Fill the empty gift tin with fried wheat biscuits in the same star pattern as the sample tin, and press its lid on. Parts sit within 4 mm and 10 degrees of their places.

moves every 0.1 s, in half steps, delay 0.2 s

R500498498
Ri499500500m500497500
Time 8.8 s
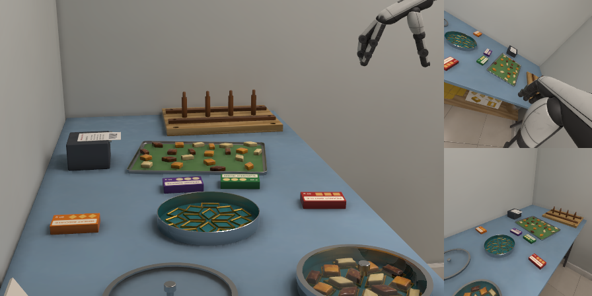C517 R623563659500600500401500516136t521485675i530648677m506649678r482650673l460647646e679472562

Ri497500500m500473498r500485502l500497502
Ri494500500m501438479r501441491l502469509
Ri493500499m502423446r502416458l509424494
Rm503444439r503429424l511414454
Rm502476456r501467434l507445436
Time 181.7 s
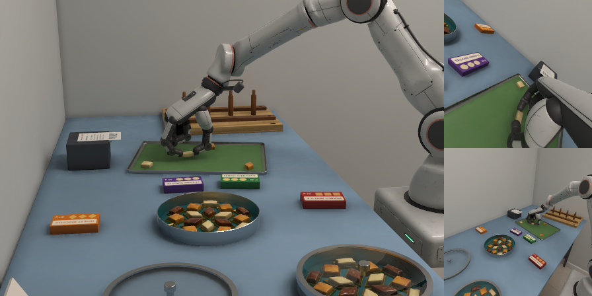C517 R479625640500600500406500466015t524541655i525590657m509563591r486560582l469558574e589520606

R503444428500464500500
R502462414498464498500
R502478405498464498500
R501492402498462498500
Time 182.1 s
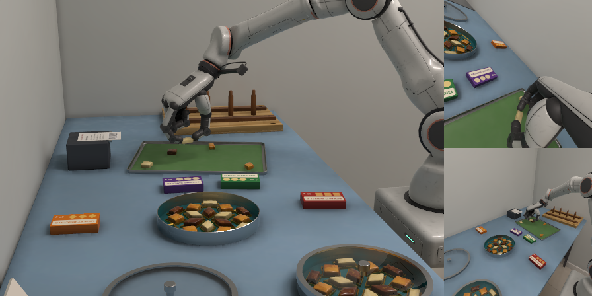C517 R479614630499600501414500448015t524541655i525590657m509563591r485560581l469558574e590518603

R501498402498462498500
R502500403498464498500
R502498403498464498500
R502498403498464500500
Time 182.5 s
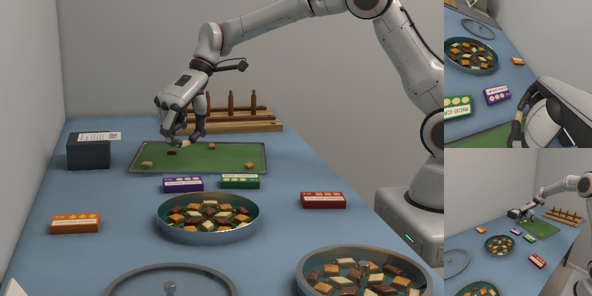C517 R479612610500600500432500427015t524541655i525590657m509563591r485560581l469558574e589518598

R502500403498464500500
R504500403498464498500
R502498405498464498500
R502498405500464500500
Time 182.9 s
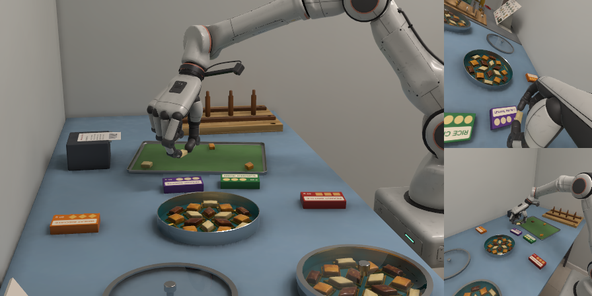C517 R479612587500600500457500410015t524541655i525590657m509563591r485560581l469558574e584520591

R502498405498464500500
R502500403498464498500
R500500408498466498500
R502498405498464498500
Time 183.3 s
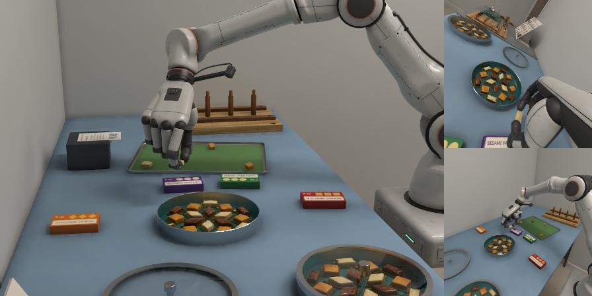C517 R479612569500600501480501402015t524541655i525590657m509563591r485560581l469558574e580522586

R502500405500464500500
R502504405500464500500
R503512409498466500500
R502524414498466498500
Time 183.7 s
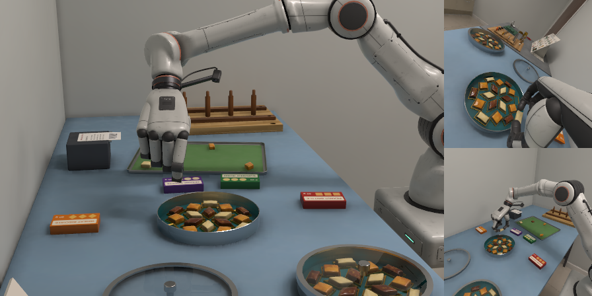C517 R479612546500600501510501401015t524541655i525590657m509563591r485560581l469558574e571529576

R502536426498466498500
R502546451498468500500
R501540475498478500500t502504498
R502530489498486500500
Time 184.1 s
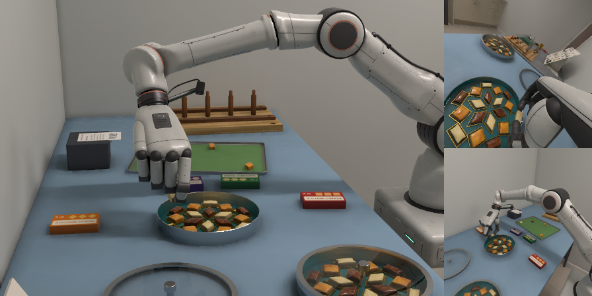C517 R479618528501600501536500407015t524541655i525590657m509563591r485560581l469558574e563540569

R502516500
hold
hold
hold
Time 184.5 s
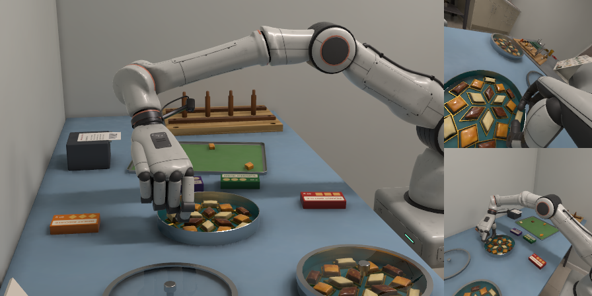C517 R479624526500600500544500410015t526541654i525590657m509563591r485560581l469558574e561543567

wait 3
R501500504
hold
Rt499504499i501496498
hold
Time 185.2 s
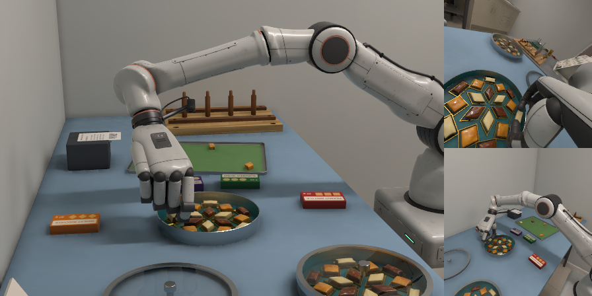C517 R479624526500600500544500410015t526541654i525590657m509563591r485560581l469558574e561543568

hold
R502486502
R505474503
R514462509500508500500
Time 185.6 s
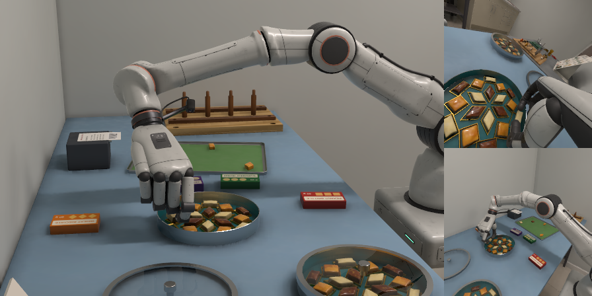C517 R479624526500600500544500410015t525541655i525590657m509563591r485560581l469558574e561543568

R519458514500518500500
R498468509500522500500
R467486497500522500500
R442502488502522500500
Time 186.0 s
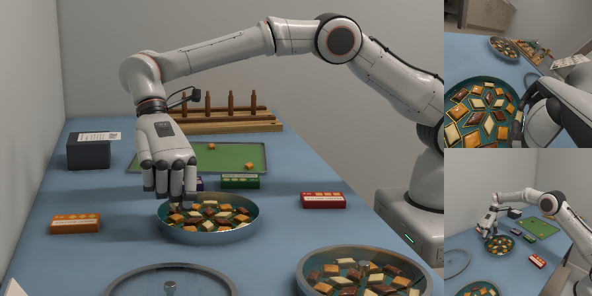C517 R481618528500600500538500408015t525541655i525590657m509563591r485560581l469558574e565537569

R435504483500522500500
R434510479498520502500
R435520481498522502500
R441536482500522502500
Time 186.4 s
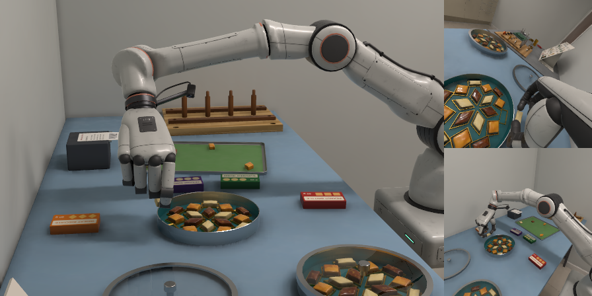C517 R469616526502600501520500402015t525541655i525590657m509563591r485560581l469558574e558548569

R454548485500522502500
R471548490499522504500
R485536497499520504500t500503499i500497499
R496522501499516504500t500501500i500499500
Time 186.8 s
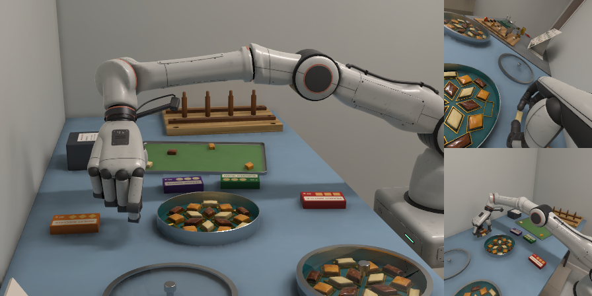C517 R458625522503600501504501400015t525541655i525590657m509563591r485560581l469558574e553558567

R500516500499510504500t500499500i500501500
Rt500498500i500502500
Rt500497500i500503500
Rt499494500i499507500m500499505r500498503l501498503
